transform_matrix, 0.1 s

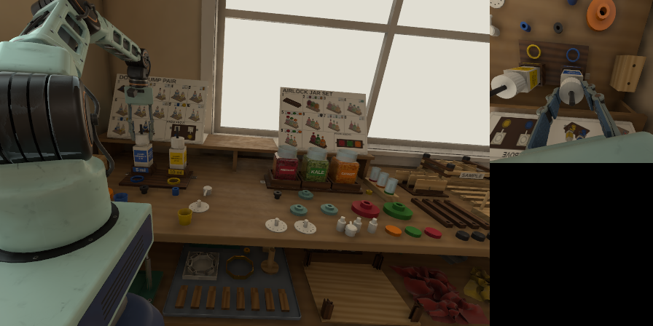R 674 131 1033, -1 0 -100, -35 94 1, 49. Base. Camera -259 -239 1289, 94 -5 -35, -2 -100 8
matrix: -0.938 -0.345 -0.010 0.674 -0.345 0.938 0.003 0.131 0.008 0.007 -1.000 1.033; gripper: 0.049
base: 0.000 0.000 0.000

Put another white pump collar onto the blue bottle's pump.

matrix: -0.939 -0.343 -0.002 0.675 -0.343 0.939 -0.005 0.131 0.003 -0.004 -1.000 1.034; gripper: 0.040
